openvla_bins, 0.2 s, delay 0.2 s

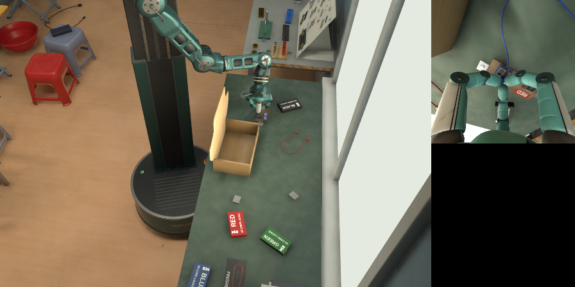R 195 -150 1872, 2 65 76, 14 -76 64, 8, tips 0 -13 136, 11 6 136, -10 6 136. Base. Camera 2180, -2 -64 -76

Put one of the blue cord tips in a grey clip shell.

128 128 128 128 128 128 0 128 128 128 128 128 128 128 128 128 128 128 128
